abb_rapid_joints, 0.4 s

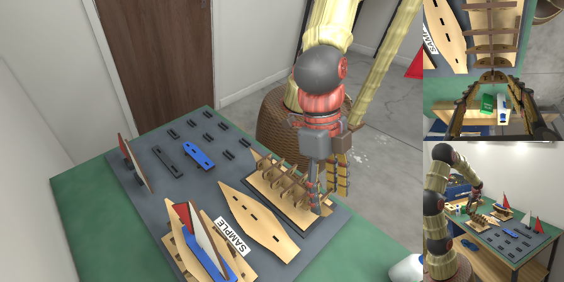R joints -36 -3 29 102 28 43 -81, 412 384 914, -2 38 -92, -99 -11 -2, 70. Torso joints 56. Base. Camera 765 501 1361, -36 -63 -69, -85 52 -4
MoveAbsJ [-35.6,-3.4,29.1,102.3,28.5,42.9,-80.7], vmax, fine, tool0;
g_MoveTo 69.8;
Set_torso [56.4];
Set_base [0.0,0.0,0.0];

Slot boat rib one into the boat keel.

MoveAbsJ [-35.4,-2.6,29.5,101.9,28.8,42.6,-81.2], vmax, fine, tool0;
g_MoveTo 60.0;
Set_base [0.0,0.1,0.0];
